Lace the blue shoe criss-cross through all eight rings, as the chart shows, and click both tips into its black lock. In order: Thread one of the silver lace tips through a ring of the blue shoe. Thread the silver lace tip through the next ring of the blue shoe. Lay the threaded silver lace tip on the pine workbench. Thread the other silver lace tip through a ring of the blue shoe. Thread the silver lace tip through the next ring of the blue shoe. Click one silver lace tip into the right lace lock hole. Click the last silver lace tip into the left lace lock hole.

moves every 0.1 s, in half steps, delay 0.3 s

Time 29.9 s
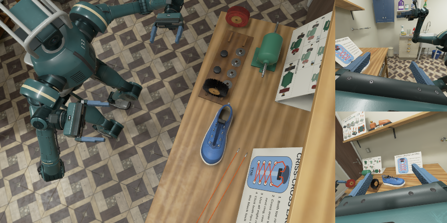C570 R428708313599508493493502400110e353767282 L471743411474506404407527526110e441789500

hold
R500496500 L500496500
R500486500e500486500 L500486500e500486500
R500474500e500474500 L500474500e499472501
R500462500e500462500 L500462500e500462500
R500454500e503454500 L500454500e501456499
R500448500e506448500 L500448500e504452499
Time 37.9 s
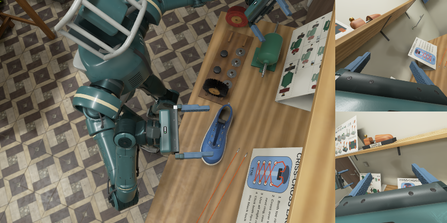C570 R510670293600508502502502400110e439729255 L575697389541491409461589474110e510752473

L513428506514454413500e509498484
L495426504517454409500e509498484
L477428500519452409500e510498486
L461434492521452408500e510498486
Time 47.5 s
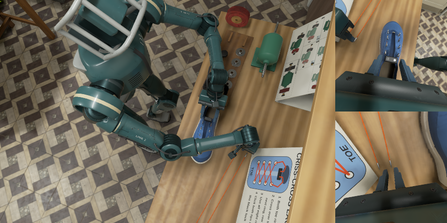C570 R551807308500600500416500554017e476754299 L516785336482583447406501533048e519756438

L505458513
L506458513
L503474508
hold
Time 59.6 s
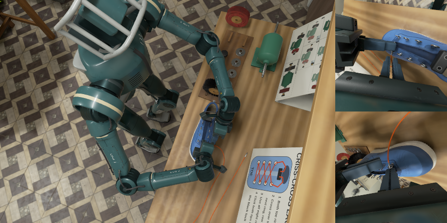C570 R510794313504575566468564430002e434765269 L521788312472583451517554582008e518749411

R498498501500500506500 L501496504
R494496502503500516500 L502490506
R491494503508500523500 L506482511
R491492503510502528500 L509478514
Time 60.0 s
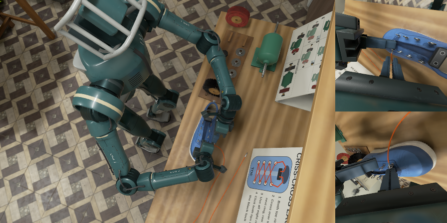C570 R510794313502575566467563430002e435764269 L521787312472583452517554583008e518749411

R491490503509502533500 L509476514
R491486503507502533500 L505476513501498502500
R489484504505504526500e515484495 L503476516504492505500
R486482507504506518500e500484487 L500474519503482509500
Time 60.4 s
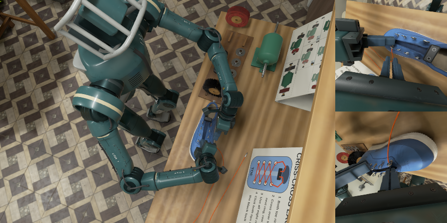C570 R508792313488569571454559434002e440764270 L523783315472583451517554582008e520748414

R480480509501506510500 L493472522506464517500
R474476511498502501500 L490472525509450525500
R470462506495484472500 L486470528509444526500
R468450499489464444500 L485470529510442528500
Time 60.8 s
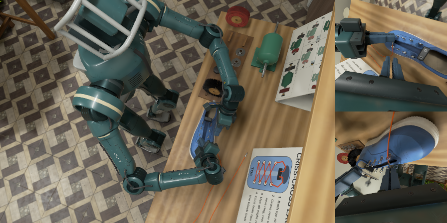C570 R504788315481565573443553437002e441761268 L522777319473582450500552585008e521747419

R467446497487454432500 L484470527510442528500e502506531
R469446496486452429500 L486470528510442528500e501506527
R471444495486452431500 L486470528510442528500
R471442497486454431500 L485470529510442528500
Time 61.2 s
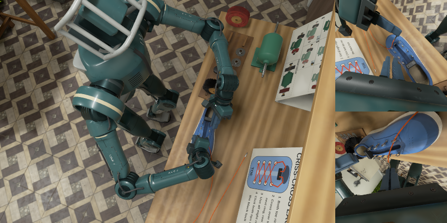C570 R498778315490575565478562425002e433757263 L519771325479581446454541579008e523747427

R471440497486454431500 L483470525510444528500
R471440497486452431500 L483472523510444528500
R472438499486452431500 L483474517510442528500
R473440501486452431500e433478490 L479474514511442530500
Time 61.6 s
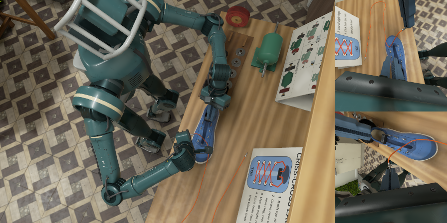C570 R491765314512582556538549421002e421752258 L516764331485582444418522553008e523747432

R477448500485450433500e440490498 L475474507512444534500
R483462500485446438500 L471476502511446538500
R497484499480440443500 L467478497510448541500
R509506495476436449500 L466480493508450542500
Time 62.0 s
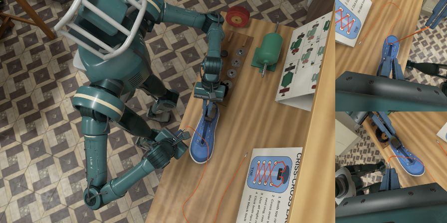C570 R485752314533576556580509441002e407747256 L511758335490583446401497514008e524746431

R513516494473434452500 L463480485509450544500
R513520494471434453500 L460480482509448544505
R511518494470434451500 L459480478511448543500
R511518494473434452500 L460480478511448543500
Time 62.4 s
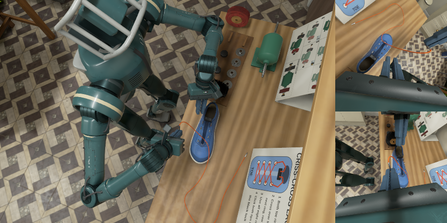C570 R486752313535571561593467485002e407752258 L504753333484583447409467475008e523746426

R513518494473434452500 L460482478508448542500
R513518494473434452500 L462486477508450542500
R511518496473438454500 L465494474507456538500
R510520499475446460500 L469504471506466530500
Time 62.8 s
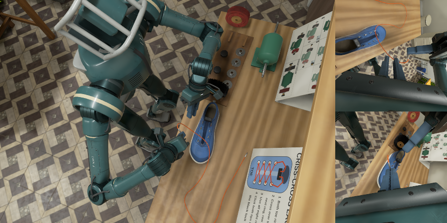C570 R489756312530572562569438538002e412757260 L495749328479581446440445441013e521747418

R506522500486468477500 L472522469503482516503
R503522503495490493500 L478536467
R503520503 L486538471500498500495
R503514503 L491528480
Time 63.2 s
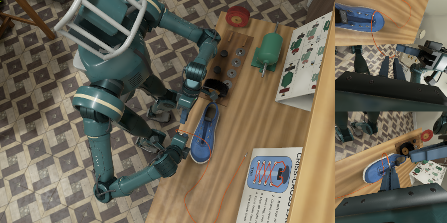C570 R491760312527574562531433568002e415760262 L488750322475579444470438427016e518750412

R501508502500500500500 L495514491
hold
hold
hold
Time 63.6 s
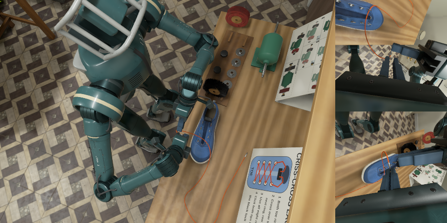C570 R491764312527574561530433568002e414761263 L486756317475579443471438427011e516753410

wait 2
L497516491500502500500
L492532484500504500500
L492530484
L494518489
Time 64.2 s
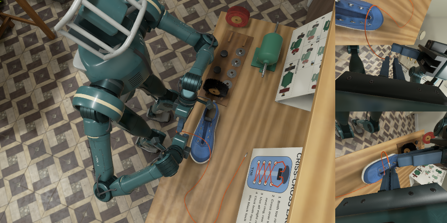C570 R491764312527574561530433568002e414761263 L485758317475579443470438427011e515753410

L498508494
hold
hold
L498500501500500500489
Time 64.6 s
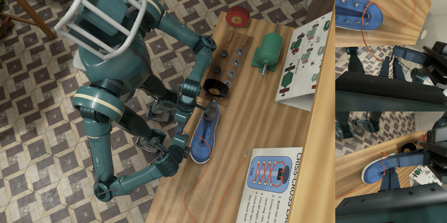C570 R491764312527574561530433568002e414761263 L484762314474579444469438428011e514755409

hold
L500500500
hold
R500500500500500500510
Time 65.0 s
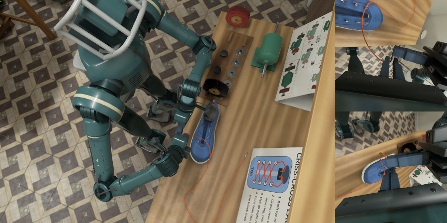C570 R491764312527574561530433568002e414761263 L484762314474579444469438428004e514755409

R500500500500500500507
hold
hold
R500498500
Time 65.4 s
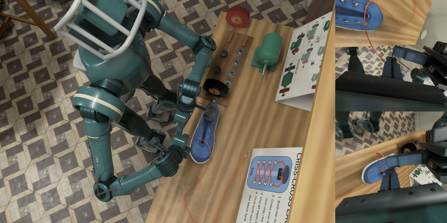C570 R491764312527574561530433568009e414761263 L484762314474579444469438428003e514755409

R497490492
R497486486499500498500 L501504502
R509504484496498495500 L506528504502500493500e494514508
R524530485495498493500 L513554508502500487500
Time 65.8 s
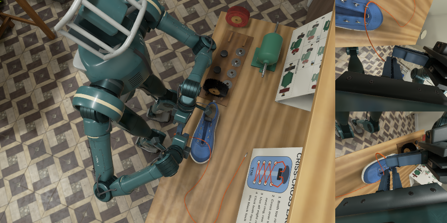C570 R491763312527574561530433568008e414761262 L484762314474579444469438428003e514755409

R541556490492498490500 L521574512500500483500
R551572495490498489500 L524584515501498478500
R549574500492500488500 L524580513500498481500
R539570503492500490500e507532525 L522572507500500487500
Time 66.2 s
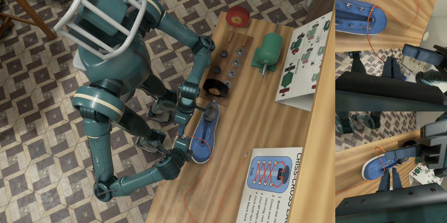C570 R496768308530575559526434571008e414763264 L487773316481581444464442427003e513759413

R525562506 L522560503502500493500
R515554507 L522548501
R506540506499500498500 L517536500
R504528505 L513526500
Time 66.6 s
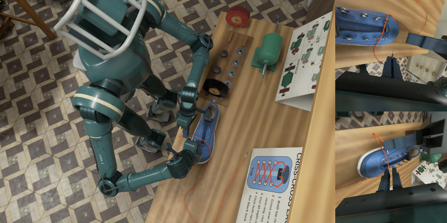C570 R504784309534576555521436574008e416769269 L492789317490583445459446426003e511764418

R501514504 L506512500
hold
hold
hold
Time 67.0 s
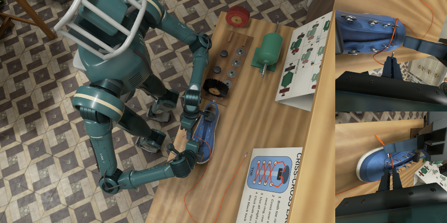C570 R505790310535576555520436574008e415771270 L495795317490583445459446426003e511766420

hold
R503504501 L504500499
R504508505 L505500496
R505510509 L509498495
R506512511501502502500 L513498494
R506512511 L513498494
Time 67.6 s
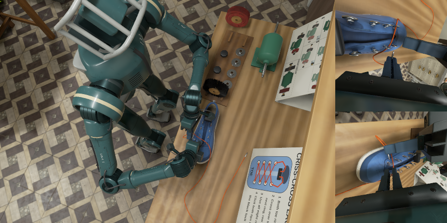C570 R506791311535576555520436574008e416771271 L495795317490583445459446426003e511766420

R505510509 L513498495
R504506505 L513498495
R503504501 L513498495
L511498494
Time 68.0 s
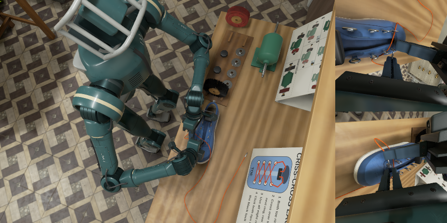C570 R507793313535576555521436574008e417773272 L498794316490583445459446426003e511765419

R500500500 L507498495
hold
hold
R500500500500500500492
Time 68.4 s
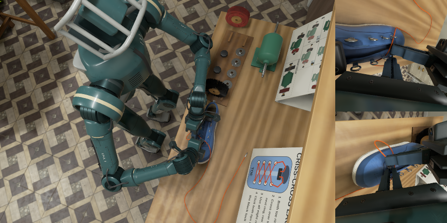C570 R507794313535576555521436574008e417773272 L500794315490583445459446426003e511764418

hold
hold
hold
L501500502500500500510
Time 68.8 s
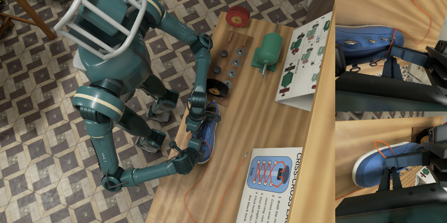C570 R507794313535576555521436574003e417773272 L500794315490583445459446426003e511764418

L501500502500500500506
hold
hold
hold
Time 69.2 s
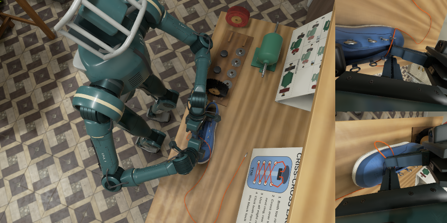C570 R507794313535576555521436574002e417773272 L500794315490583445459446426008e511764418

L500494506
L500486513
L498474520
L496468525
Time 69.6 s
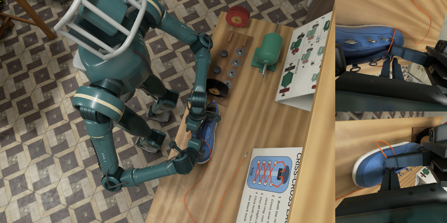C570 R507794313535576555521436574002e417773272 L500794315490583445459446426008e512764419

L497478516
hold
hold
hold
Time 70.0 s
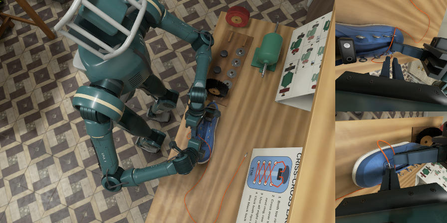C570 R507794313535576555521436574002e417773272 L500788320491583445459446426008e513763422

hold
R502498499495498493500 L499494504
R506498500493498486500 L501488508
R508498497490498478500 L502482512
R509494497488500472500 L503478514
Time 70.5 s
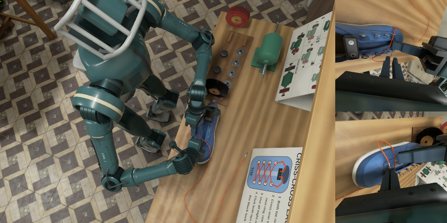C570 R507794313536576554520437575002e416773272 L500787320490583445459446426008e514762422

R509490497487504469500e465510510 L505476515
R509486495487508469500 L507476514499500498500
R512484492493512475500 L507476514499506496500
R514480487499516484500 L512476515499514492500
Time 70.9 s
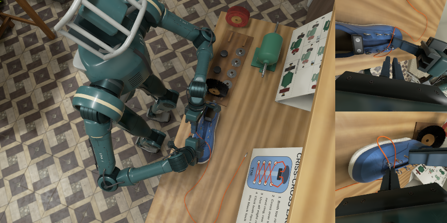C570 R509793313551572548508441580002e411774273 L500783323491583445459446426008e515761424

R522470484506522492500 L520474514499526484500
R530458483514528497500 L524472513497534478500
R535438490530534508500 L525474512498538475500
R540418499546540518500e570512514 L528474514497540473500
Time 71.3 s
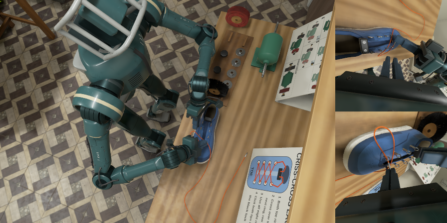C570 R513788310565565539510441580002e407775275 L503777326491583445447449432008e518757426

R544410504553542524500e588508516 L528472514497540473500
R544408506553542524500e594500514 L528472514496538476500
R544408504553542524500e594490514 L527474512496538476500
R543410502553544524500e592484515 L527474512497538473500
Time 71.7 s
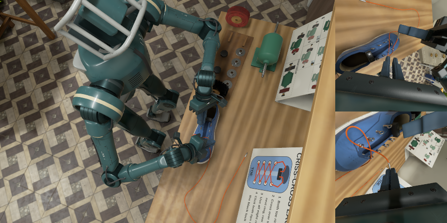C570 R521772309569561538538424553002e420778278 L509771329491583445421460453008e522750429

R542408504553544524500e593476516 L527474512497538473500
R541412507552544522500e589472520 L527474512496538476500
R532428508552542522500e574476523 L529472509496538476500
R524446509552542522500e556484527 L528474507497538473500
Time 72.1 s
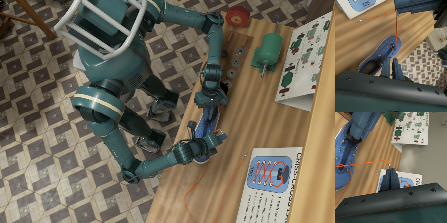C570 R531751310571558539562422504002e441774281 L515765332491584446405477479008e524745432

R520452508552542522500e548486530 L527474503497540473500
R518454511552542522500e549484532 L526476502495544472500
R517456513551542525500e548480528 L525478500493552467500
R517456513551542525500e537470510 L522482497491558463500
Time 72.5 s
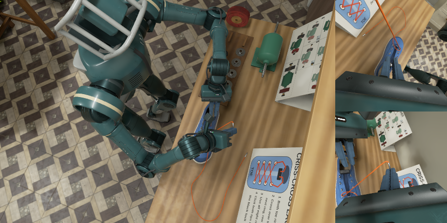C570 R537738312574556538568441455002e455769286 L521760333492584446400496509008e526740433

R518454511552542522500e534468505 L521482495489560462500
R516460509551542525500e525466493 L521482493488562460500
R501494510549536536500e506466468 L522482490490562459500
R484534508547530549500e482470449 L521482488491562461505
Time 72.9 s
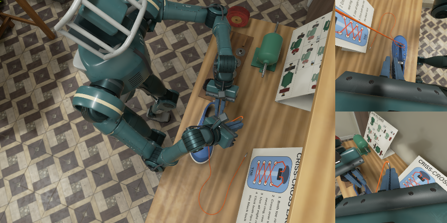C570 R541728314576555536554477419002e464764290 L526755333491582444415523548008e527736434

R468570505546526560500e466480444 L521482488489562462500
R458590506545520569500e458484445 L521482488488562460500
R452598508545518573500e456494454 L519486489488562460500
R451594506545518573500e462502469 L516490486489560462500
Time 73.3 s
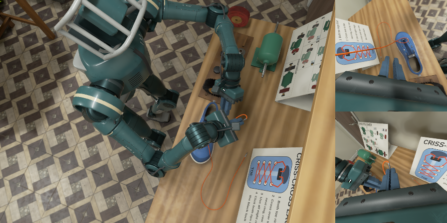C570 R538733316563567539532524408002e462757281 L531751330489580441456549575013e527734432

R456590507543516568500e467514484 L516496484490552465500
R463582509537514559500 L512504479493542473503
R477558508523508536500 L503522473497524484500
R492534507 L497538467
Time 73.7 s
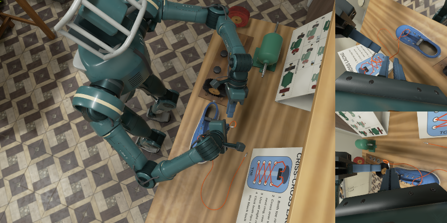C570 R528754318530576557496561421002e453758274 L535749327486579440507561579013e527732429

R500518506 L494538470499502498495
R501514504 L495528479
R501508502500500500500 L499514490
L499504496
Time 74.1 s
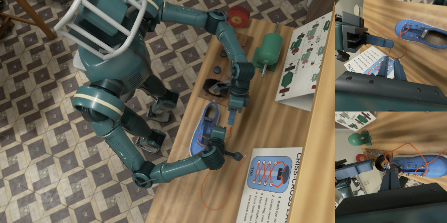C570 R525763319520574564483567428002e451762275 L535755321485579440520561576011e526734423

L500500500
hold
hold
hold
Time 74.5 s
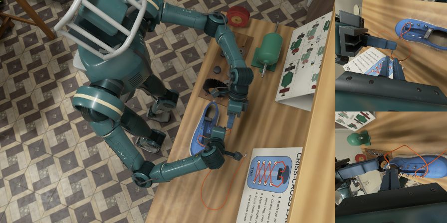C570 R525765320520574564483567428002e450762275 L534757320485579440520562576011e526735422

hold
hold
hold
hold
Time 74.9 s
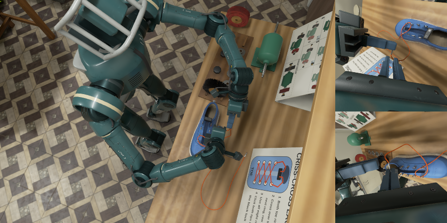C570 R525764320520574564483567428002e450762275 L534757320485579440520562576011e526735422

L494514489
L488526479499500498500
L491526480
L495516487
L498508494
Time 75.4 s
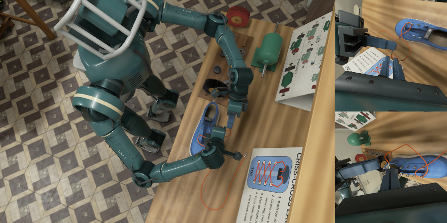C570 R525764320520574564483567428002e450762275 L533759318485579440520562576011e525736421

hold
hold
L500500500500500500489
hold
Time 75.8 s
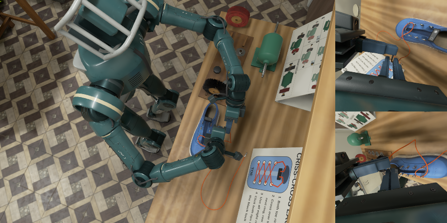C570 R525764320520574564483567428002e450762275 L533762316486579440520562576011e525737420

hold
hold
R500500500500500500510
R500500500500500500507
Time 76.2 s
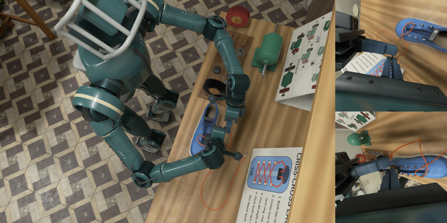C570 R525764320520574564483567428002e450762275 L533762316486579440520562576004e525737420

R500498500
R497490492
R493486486501500502500 L499504498501500502500
R481500481501500510500e487488481 L494524496505502507500
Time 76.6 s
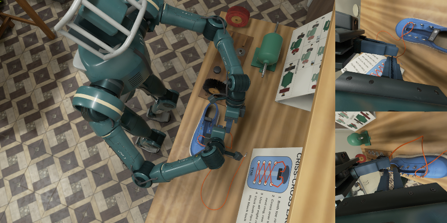C570 R525764320520574564483567428008e450762275 L533762316486579440520562576003e525737420

R469520479502500518500e476486474 L488548489509504514500
R459542480505502526500e470498481 L482568485512504521500
R453558487506502530500e466502482 L480578484512504523500
R458564494504500528500e469500483 L480576490511504519500
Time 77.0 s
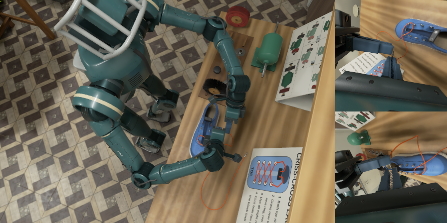C570 R522764316516575565479567428008e448760271 L532766315482580442519561577003e523739417

R470560498503500522500e478504493 L482564496507502514500
R482556504502500512500 L482554504505502507500
R492550507 L484544510
R497538510 L489534510500500500500
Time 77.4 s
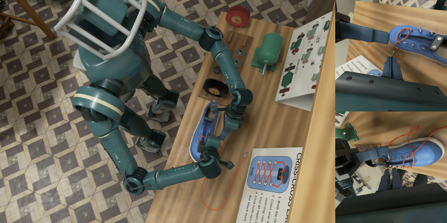C570 R513776314502574567465563431008e441761269 L527782312468580450512556582003e519745410

R501528508 L490524508
R501516504 L495512504
hold
hold
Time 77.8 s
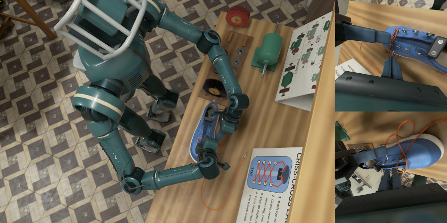C570 R511786316499574567463562431008e439763270 L524791314466580451511556582003e518749412

hold
R499502503 L498500501
R500506506500498500500 L494500502
R500510511 L491500503
R500512513 L491500503
